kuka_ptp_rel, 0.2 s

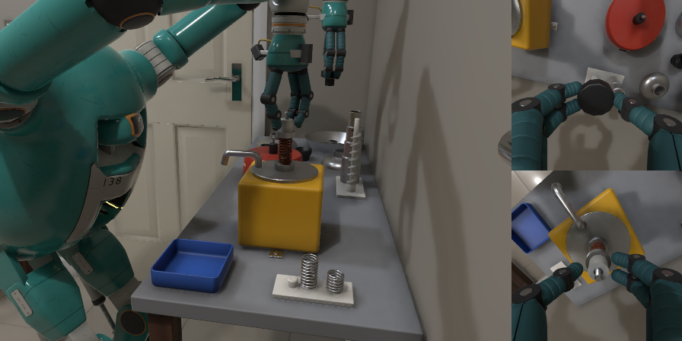R joints 137 44 -83 81 113 -96 -1, 516 -22 231, 0 -1 -100, 38 93 -1, 33, tips 0 -25 145, 12 25 147, -12 25 147. L joints 156 65 -115 75 -53 95 142, 555 239 303, 0 0 -100, -32 95 0, 34, tips 0 26 145, 12 -25 146, -12 -25 146. Torso joints 385. Camera 690 -731 368, -29 91 -31, 95 31 1

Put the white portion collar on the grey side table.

R: GRIP(24.4)
R: SET_thumb({thumb_x 0.0, thumb_y 4.3, thumb_z -0.1})
R: SET_index({index_x 0.0, index_y -4.9, index_z -0.1})
R: SET_middle({middle_x 0.0, middle_y -4.9, middle_z -0.1})
L: GRIP(19.0)
